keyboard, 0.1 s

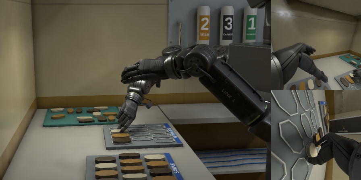R -58 429 1447, -57 82 -7, 13 0 -99, 28, tips 12 12 105, 12 67 105, 5 37 53, -8 35 48, -18 35 43. L 18 178 1098, -30 62 73, 94 33 11, 81, tips 13 10 103, 18 -89 104, 3 -89 105, -11 -90 102, -24 -88 86. Base. Camera 1256, 0 19 98, 100 0 0

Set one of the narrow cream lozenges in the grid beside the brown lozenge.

R> a1 r9 w2 middle 0 -1 0 ring 0 -2 1 little -1 2 0
